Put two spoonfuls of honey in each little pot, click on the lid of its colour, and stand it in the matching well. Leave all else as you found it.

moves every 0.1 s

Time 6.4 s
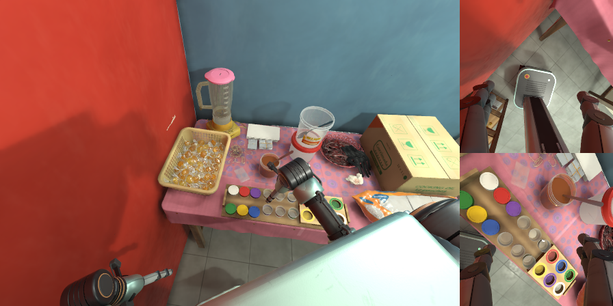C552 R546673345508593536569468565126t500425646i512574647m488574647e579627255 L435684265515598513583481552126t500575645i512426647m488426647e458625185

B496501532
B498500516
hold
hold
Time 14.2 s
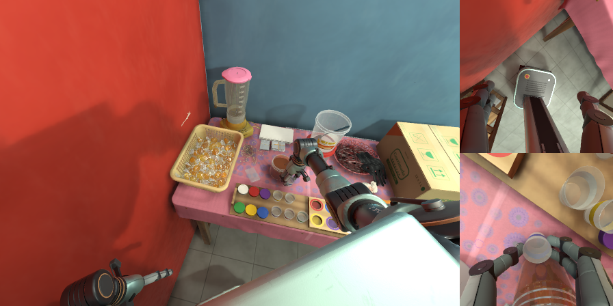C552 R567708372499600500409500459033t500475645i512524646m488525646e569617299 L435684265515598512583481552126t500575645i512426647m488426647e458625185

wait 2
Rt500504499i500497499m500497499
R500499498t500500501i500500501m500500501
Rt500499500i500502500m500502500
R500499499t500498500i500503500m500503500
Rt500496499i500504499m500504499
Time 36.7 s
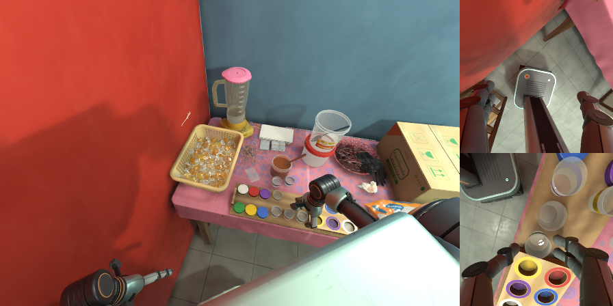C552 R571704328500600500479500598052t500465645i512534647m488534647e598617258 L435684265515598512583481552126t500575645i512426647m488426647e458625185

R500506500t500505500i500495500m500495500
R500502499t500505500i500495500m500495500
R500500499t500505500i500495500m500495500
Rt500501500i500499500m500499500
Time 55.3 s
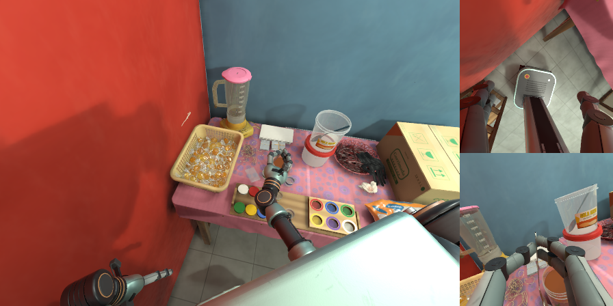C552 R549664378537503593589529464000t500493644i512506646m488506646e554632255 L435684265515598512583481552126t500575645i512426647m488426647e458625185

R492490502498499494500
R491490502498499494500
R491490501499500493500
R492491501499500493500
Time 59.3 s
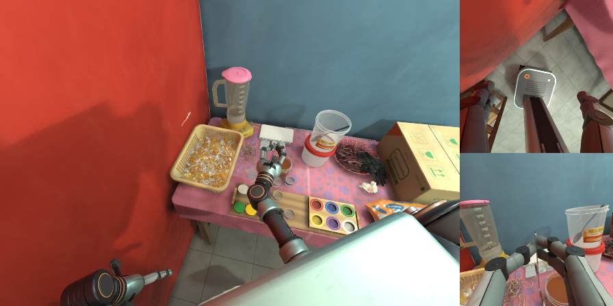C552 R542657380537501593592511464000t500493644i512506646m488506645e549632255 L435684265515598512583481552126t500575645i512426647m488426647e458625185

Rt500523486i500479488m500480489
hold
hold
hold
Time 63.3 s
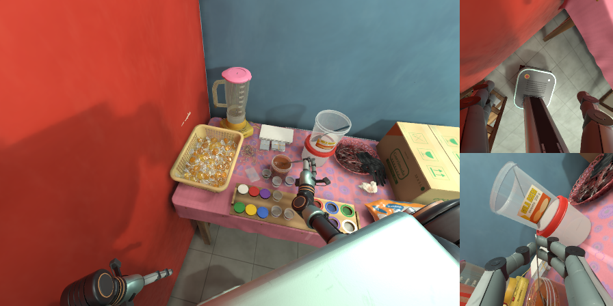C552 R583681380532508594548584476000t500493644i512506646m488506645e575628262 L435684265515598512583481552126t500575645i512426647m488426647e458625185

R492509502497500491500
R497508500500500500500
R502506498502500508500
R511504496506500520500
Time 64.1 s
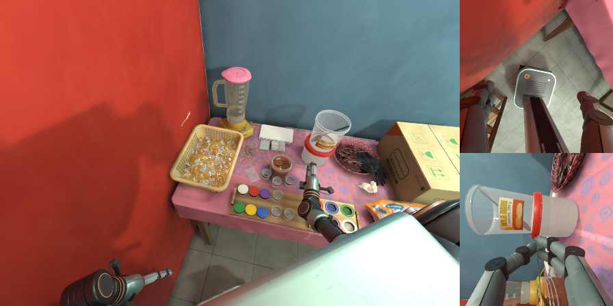C552 R587687378529510595510599487000t500493644i512506646m488507646e576628264 L435684265515598512583481552126t500575645i512426647m488426647e458625185

R500505492504500516500
R497500492502500508500
R497494494
R498491496
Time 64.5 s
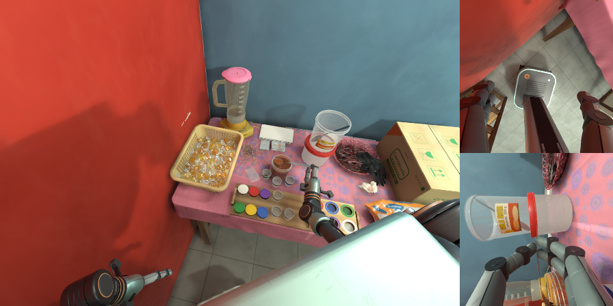C552 R587688375527510596496599490000t500493644i512506646m488507646e577628262 L435684265515598512583481552126t500575645i512426647m488426647e458625185

R499491497
R500491498
R500491498
R500491498
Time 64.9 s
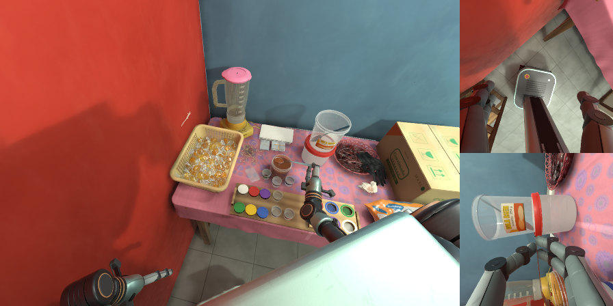C552 R587684375527511596496599490000t500493644i512506646m488507646e579627259 L435684265515598512583481552126t500575645i512426647m488426647e458625185

R500491498
R500491498
R500491499
R501491500
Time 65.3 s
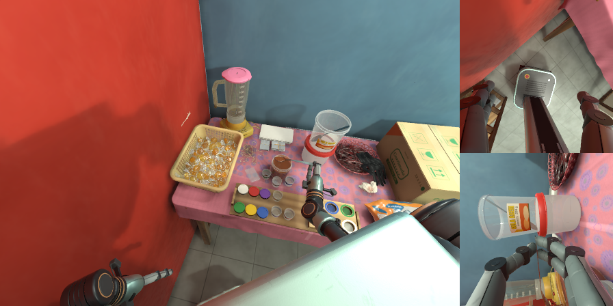C552 R587681375527511596496599490000t500493644i512506646m488507646e581626257 L435684265515598512583481552126t500575645i512426647m488426647e458625185

R501491500
R501491500
R501490500501500500500
R502491500
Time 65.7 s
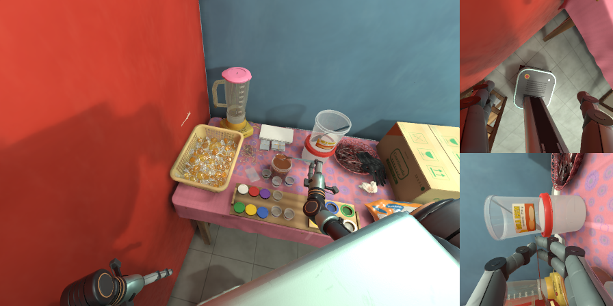C552 R588678375527510596496599491000t500493644i512506646m488507646e584625256 L435684265515598512583481552126t500575645i512426647m488426647e458625185

R502491501
R502492502
R502492502
R502493502
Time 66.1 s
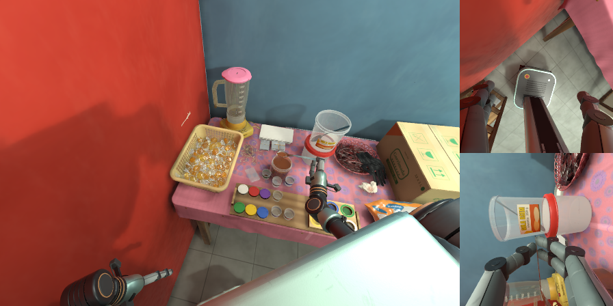C552 R589675376527510596496599491000t500493644i512506646m488507646e586624256 L435684265515598512583481552126t500575645i512426647m488426647e458625185

R503493503
R503495505
R504497505
R504500505
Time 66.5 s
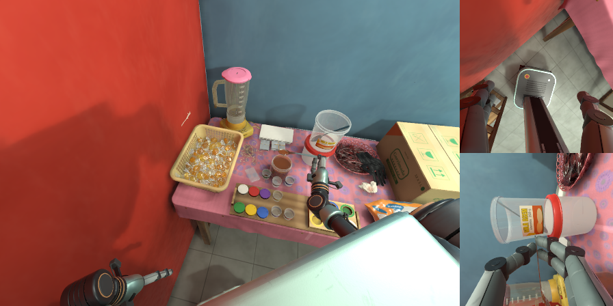C552 R590674378527510596496600491000t500493644i512506646m488507646e587623257 L435684265515598512583481552126t500575645i512426647m488426647e458625185

R503503504
R502505504
R502505503
R502505502
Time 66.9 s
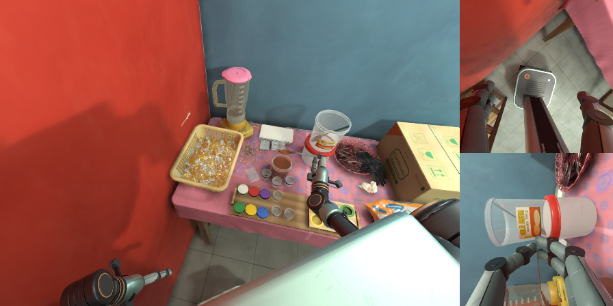C552 R592676380527510596496600491000t500493644i512506646m488507646e586624260 L435684265515598512583481552126t500575645i512426647m488426647e458625185

R501506501
R500506501
R500507501
R501507500
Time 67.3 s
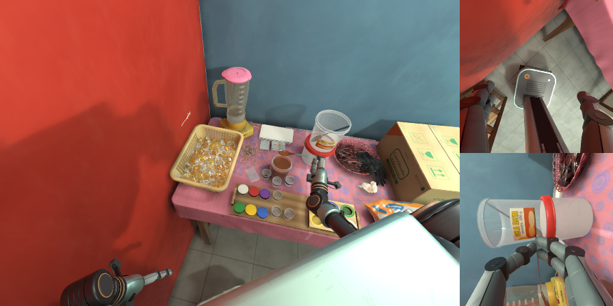C552 R592679381527510596496600491000t500493644i512506646m488507646e584625262 L435684265515598512583481552126t500575645i512426647m488426647e458625185

R501506500
R500506500
R500506499
R499507499
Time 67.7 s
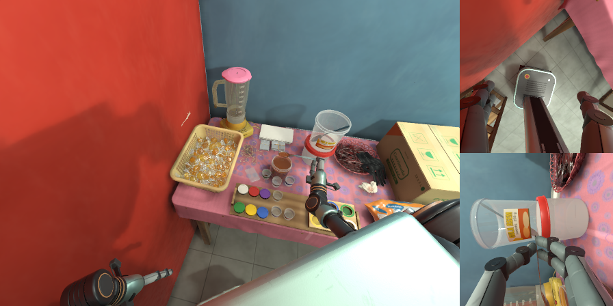C552 R592682381527510596496600491000t500493644i512506646m488507646e582625264 L435684265515598512583481552126t500575645i512426647m488426647e458625185

R499507499
R499506498
R499506498
R499506498
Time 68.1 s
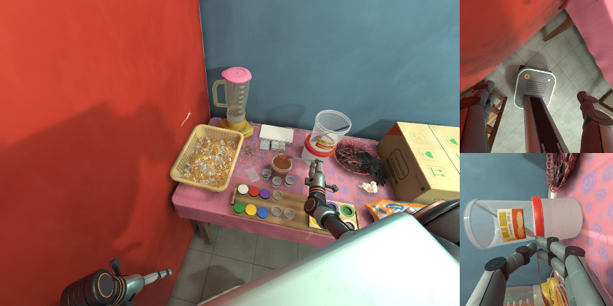C552 R592686381527510596496600491000t500493644i512506646m488507646e579626266 L435684265515598512583481552126t500575645i512426647m488426647e458625185

R497506497
R489505492
R478504486
R465504479
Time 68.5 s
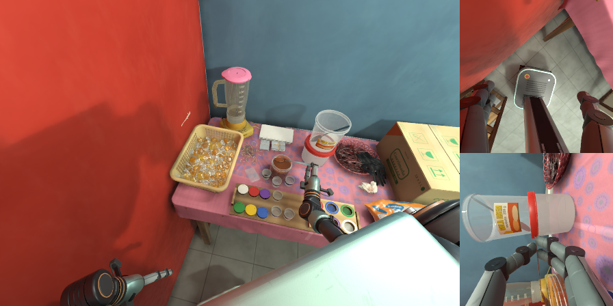C552 R586688377527510596496599491000t500493644i512506646m488507646e576628264 L435684265515598512583481552126t500575645i512426647m488426647e458625185

R459504476
R469502481
R482499489500500499500
R493491497497500491500
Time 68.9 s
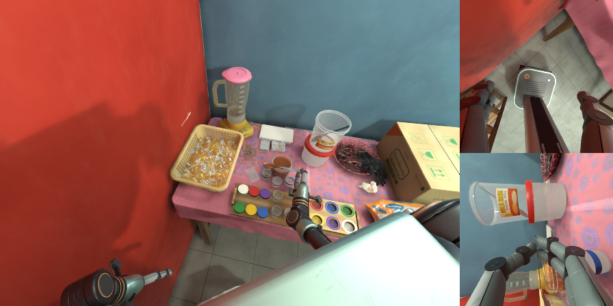C552 R575689371528510596498599490000t500493644i512506646m488507646e571630257 L435684265515598512583481552126t500575645i512426647m488426647e458625185

R497484500495500481500
R494476501493499473500
R489471502491499469500
R482470504490500465500
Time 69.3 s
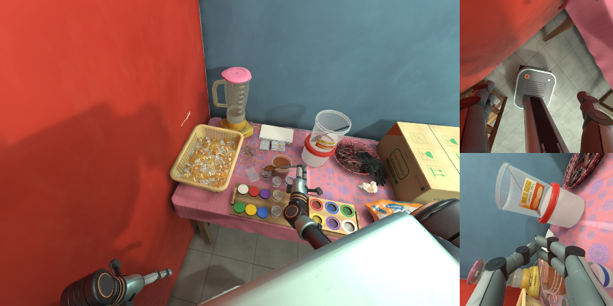C552 R571679371531510595536591479000t500493644i512506646m488507646e572629253 L435684265515598512583481552126t500575645i512426647m488426647e458625185

R476472506490500463500
R470474508490500462500
R464477510490500462500
R464481510491500466500
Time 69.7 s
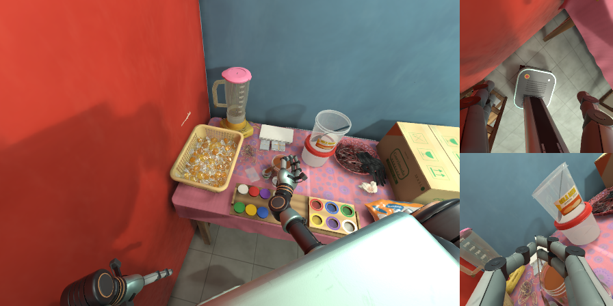C552 R558669375535506593576556468000t500493644i512506646m488507646e564631253 L435684265515598512583481552126t500575645i512426647m488426647e458625185

R470486508492500472500
R478489505494500480500
R486490503497499487500
R491490502498499492500
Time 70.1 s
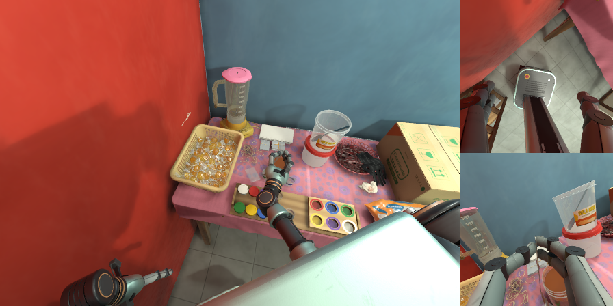C552 R550665377536503593588532465000t500493644i512506646m488507646e555632254 L435684265515598512583481552126t500575645i512426647m488426647e459625185

R492490502499500494500
R492490502499500494500i500480489m500479488
R492491501498500494500
R491491501498500494500
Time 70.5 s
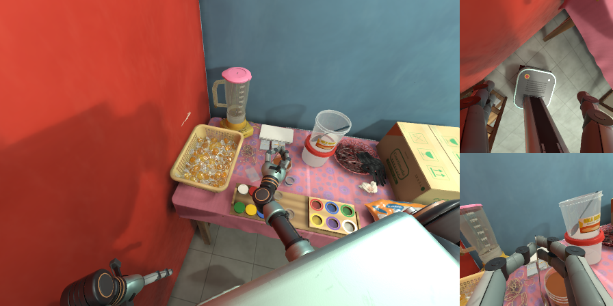C552 R546661378537503593590523464000t500493644i512506646m488507646e553632255 L435684265515598512583481552126t500575645i512426647m488426647e458625185

R491491501498500493500
R492491501499500493500
R492491501499500494500
R494493501499500496500
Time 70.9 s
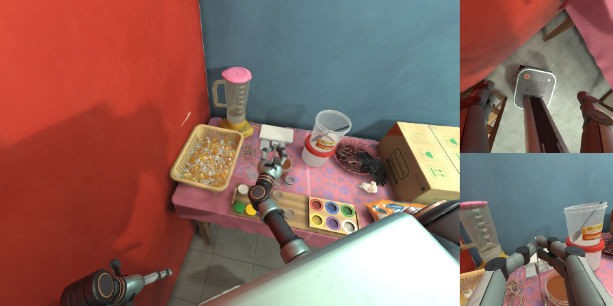C552 R543658379537501593592513463000t500493644i512506646m488507646e550632255 L435684265515598512583481552126t500575645i512426647m488426647e458625185

hold
R500498500500500499500
hold
hold
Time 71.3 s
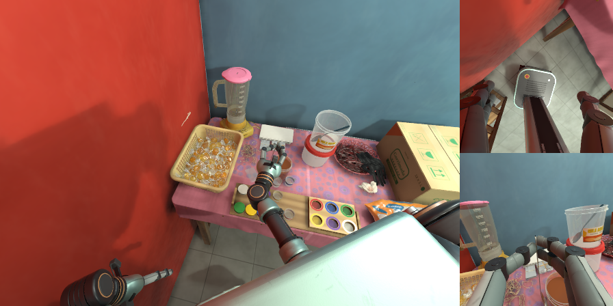C552 R543657380537501593592512463000t500493644i512506646m488507646e549632255 L435684265515598512583481552126t500575645i512426647m488426647e458625185

R500499499
hold
hold
hold
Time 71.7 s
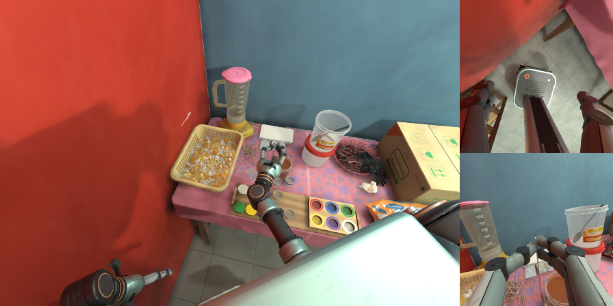C552 R542657380537501593592512463000t500493644i512506646m488507646e549632255 L435684265515598512583481552126t500575645i512426647m488426647e458625185

hold
hold
hold
hold
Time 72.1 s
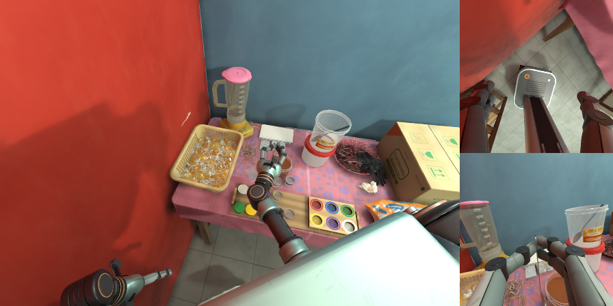C552 R542657380537501593592512463000t500493644i512506646m488507646e549632255 L435684265515598512583481552126t500575645i512426647m488426647e458625185

hold
hold
R508497497502500507500
R517496494504500515500
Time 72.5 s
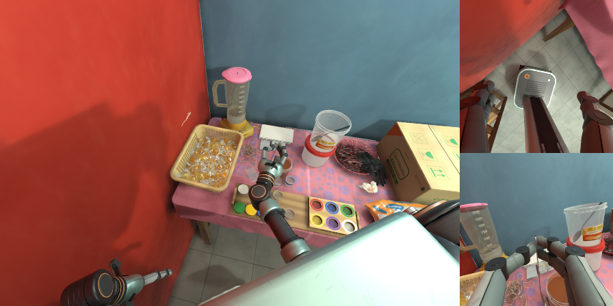C552 R545657379537502593591518464000t500493644i512506646m488507646e550632254 L435684265515598512583481552126t500575645i512426647m488426647e459625185

R533503490507500526500
R545511486510500535500
R547520486511500539500
R541525488511500537500
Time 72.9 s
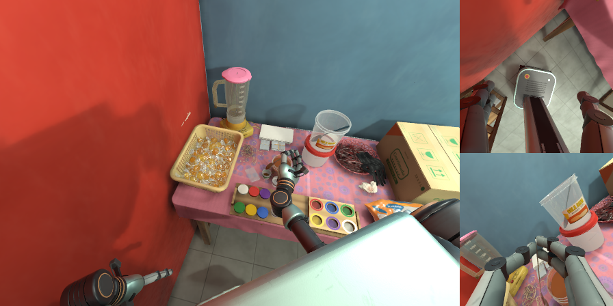C552 R561663374534507594570564470000t500493644i512506646m488507646e565631250 L435684265515598512583481552126t500575645i512426647m488426647e458625185

R537530489511500536500
R528531491510500534500
R521533493509500533500
R518534493509501533500
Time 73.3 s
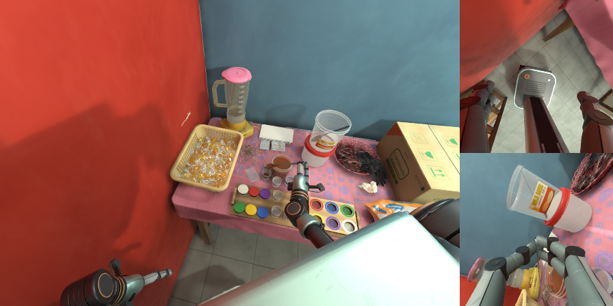C552 R573677371530509595532593481000t500493644i512506646m488507646e574629251 L435684265515598512583481552126t500575645i512426647m488426647e458625185

R514534495509501532500
R509534497508500531500
R505534498508500530500
R502523499506500523500
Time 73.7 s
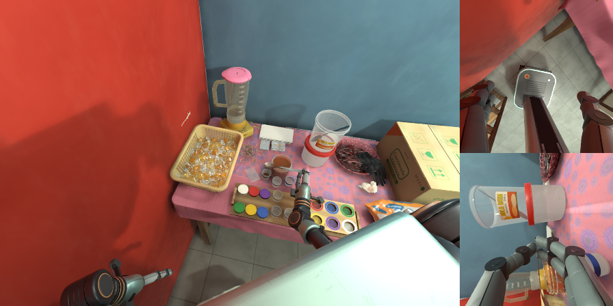C552 R577691370527510596490599493000t500493644i512506646m488507646e572629257 L435684265515598512583481552126t500575645i512426647m488426647e458625185

R500507499503500512500
R512497506
R532496517
R536489520498500492500
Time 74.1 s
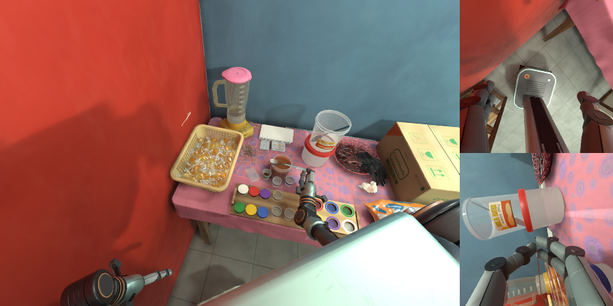C552 R585691375526510596485599494000t500493644i512506646m488507646e574629262 L435684265515598513583481552126t500575645i512426647m488426647e458625185

R526477516494501480500
R511474508493500476500
R503483502496500485500
R500492499
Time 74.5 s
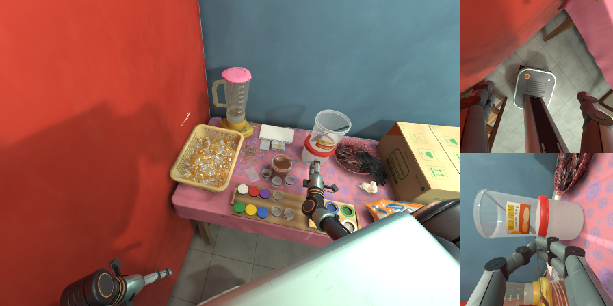C552 R590683378529510595511599487000t500493644i512506646m488507646e580626262 L435684265515598512583481552126t500575645i512426647m488426647e458625185

hold
hold
hold
hold
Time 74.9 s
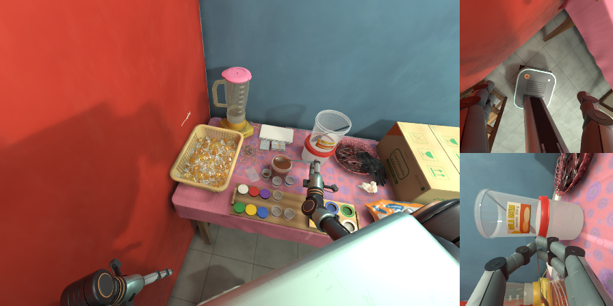C552 R590683378529510595511599487000t500493644i512506646m488507646e580626261 L435684265515598512583481552126t500575645i512426647m488426647e458625185

hold
R491492501496500486500
R483486504492500473500
R480492505492500470500
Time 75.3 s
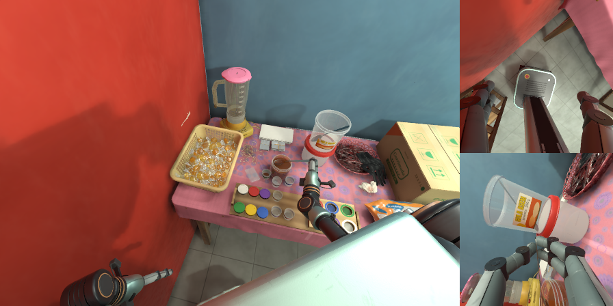C552 R585680379531509595534592480000t500493644i512506646m488507646e579627261 L435684265515598512583481552126t500575645i512426647m488426647e458625185

R482501504493500474500
R486508503495500482500
R492509502498500491500
R497508500500500500500
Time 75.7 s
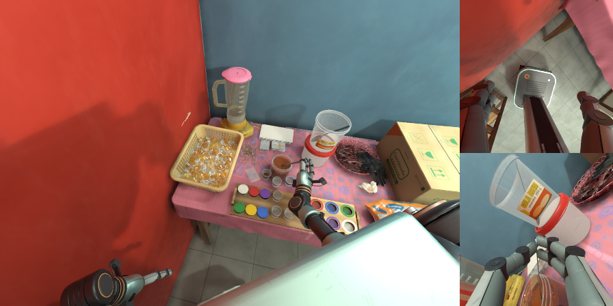C552 R581683380533508594553581475000t500493644i512506646m488507645e572629264 L435684265515598512583481552126t500575645i512426647m488426647e458625185

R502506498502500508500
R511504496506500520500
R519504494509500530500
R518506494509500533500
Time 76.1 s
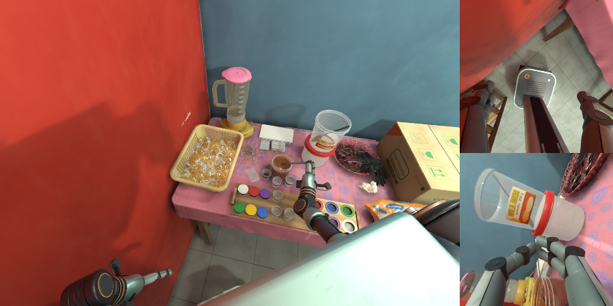C552 R586686379530509595524595483000t500493644i512506646m488507646e574628264 L435684265515598512583481552126t500575645i512426647m488426647e458625185

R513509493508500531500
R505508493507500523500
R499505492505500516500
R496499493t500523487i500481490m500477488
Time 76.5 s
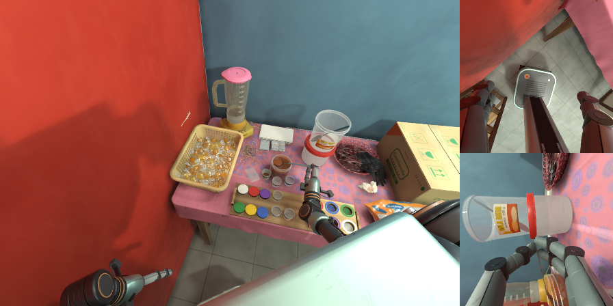C552 R587689376527510596495599491000t500493644i512505645m488508646e576628264 L435684265515598512583481552126t500575645i512426647m488426647e458625185

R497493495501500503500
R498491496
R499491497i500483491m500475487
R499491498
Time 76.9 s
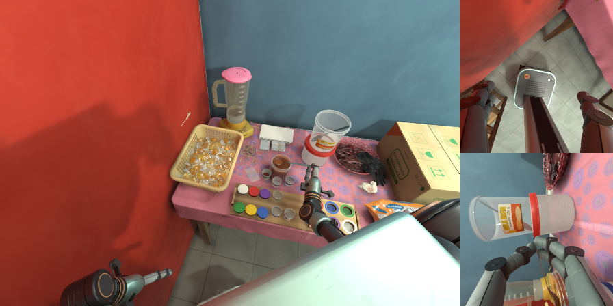C552 R587686375527510596494599491000t500493645i512505645m488507646e578627261 L435684265515598512583481552126t500575645i512426647m488426647e458625185

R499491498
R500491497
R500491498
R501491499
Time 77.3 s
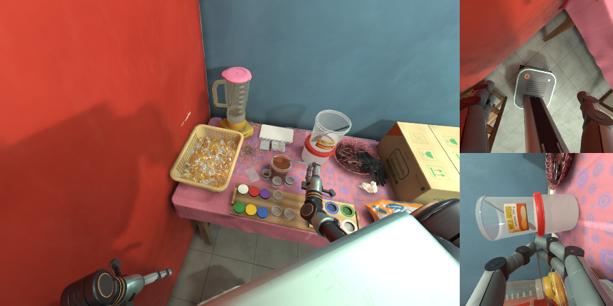C552 R587683375527510596494599491000t500493645i512505646m488507646e580627258 L435684265515598512583481552126t500575645i512426647m488426647e458625185

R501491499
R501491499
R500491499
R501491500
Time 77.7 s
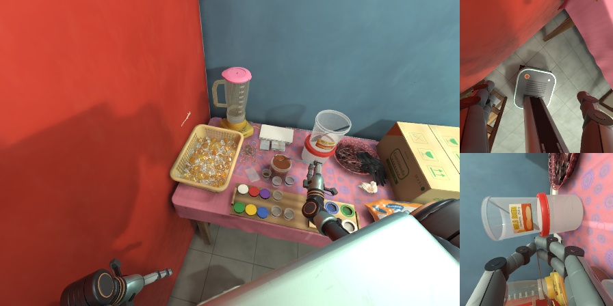C552 R587679375527510596494599491000t500493645i512505646m488507646e583626256 L435684265515598512583481552126t500575645i512426647m488426647e458625185

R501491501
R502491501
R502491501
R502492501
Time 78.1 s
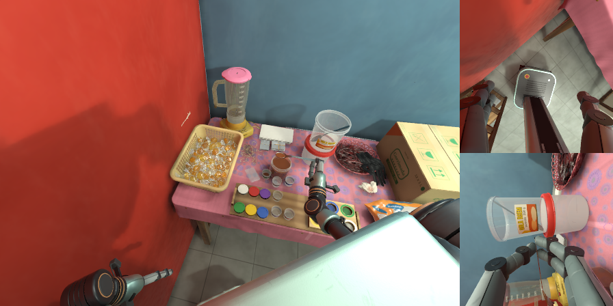C552 R588676375527510596494599491000t500493645i512505646m488507646e585624256 L435684265515598512583481552126t500575645i512426647m488426647e458625185

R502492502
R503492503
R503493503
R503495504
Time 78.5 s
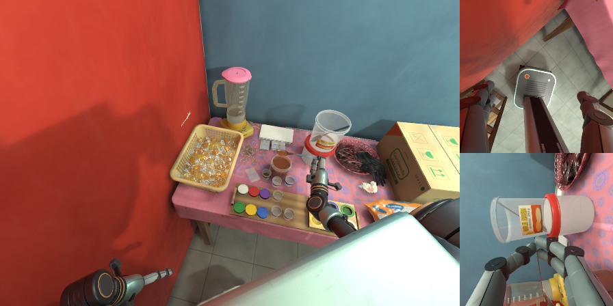C552 R590674377527510596494599491000t500493645i512505646m488507646e587623256 L435684265515598512583481552126t500575645i512426647m488426647e458625185

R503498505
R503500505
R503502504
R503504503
